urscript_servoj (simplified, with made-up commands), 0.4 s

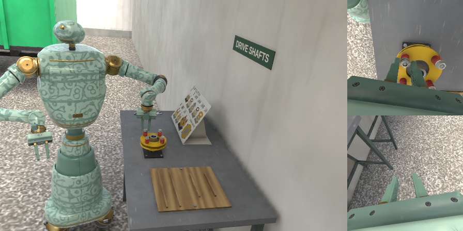R joints 36 54 -65 127 31 -82 -86, 456 -219 76, 71 4 -70, 5 -100 0, 33. L joints 56 65 -57 114 112 -114 58, 408 337 133, 0 0 -100, 40 92 0, 25. Torso joints 378. Base. Camera 1786 -248 890, -80 44 -40, 44 89 10
right: servoj([0.6295, 0.9444, -1.1280, 2.2104, 0.5438, -1.4361, -1.4936])
right: rq_move(179)
left: servoj([0.9823, 1.1388, -1.0024, 1.9876, 1.9588, -1.9907, 1.0064])
left: rq_move(196)
set_torso([0.378])
set_base([0.000, 0.000, 0.0000])

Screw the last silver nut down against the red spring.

left: servoj([0.9934, 1.1399, -1.0126, 1.9862, 1.9612, -1.9878, 1.1047])
left: rq_move(222)
